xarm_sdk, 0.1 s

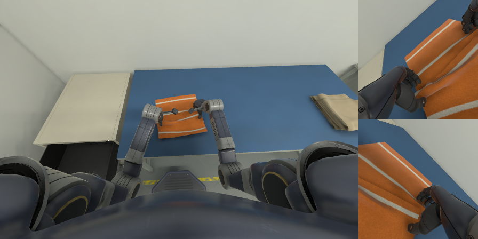R 533 -146 230, -1 0 -100, 98 21 -1, 68, tips 15 4 125, 21 86 126, 4 88 125, -12 82 122, -28 83 109. L 465 92 252, -14 -1 -99, -98 -10 14, 38, tips 15 -21 124, 21 -73 126, 4 -73 125, -12 -74 122, -28 -76 109. Base. Head -3 60. Camera 98 -3 904, 49 -3 -87, -5 -100 0
right.set_servo_cartesian([532.9, -146.3, 230.0, -179.5, -0.2, 101.9])
right.set_gripper_position(599)
right.move_thumb(14.5, 4.3, 124.7)
right.move_index(21.1, 86.0, 125.6)
right.move_middle(4.1, 87.9, 124.9)
right.move_ring(-12.2, 81.8, 121.8)
right.move_little(-27.8, 83.1, 109.0)
left.set_servo_cartesian([465.1, 92.2, 251.6, 171.9, 0.0, -84.1])
left.set_gripper_position(332)
left.move_thumb(14.8, -20.5, 124.3)
left.move_index(21.0, -73.1, 125.7)
left.move_middle(3.8, -72.9, 125.3)
left.move_ring(-12.5, -73.9, 121.9)
left.move_little(-28.1, -75.7, 109.5)
base.move(0.0, 0.0, 0.0)
head.move(-2.9, 60.2)

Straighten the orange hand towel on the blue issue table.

right.set_servo_cartesian([531.9, -147.3, 236.2, -179.6, -0.2, 101.9])
right.set_gripper_position(583)
right.move_thumb(14.6, 5.9, 124.9)
right.move_index(21.1, 85.6, 125.6)
right.move_middle(4.1, 87.9, 125.1)
right.move_ring(-12.3, 82.4, 121.7)
left.set_servo_cartesian([465.1, 92.2, 261.9, 171.9, 0.0, -84.1])
left.set_gripper_position(353)
left.move_thumb(14.8, -18.8, 124.4)
left.move_index(21.0, -74.2, 125.7)
left.move_middle(3.9, -74.1, 125.3)
left.move_ring(-12.4, -75.1, 121.9)
left.move_little(-28.0, -76.9, 109.4)
base.move(0.0, 0.1, 0.0)
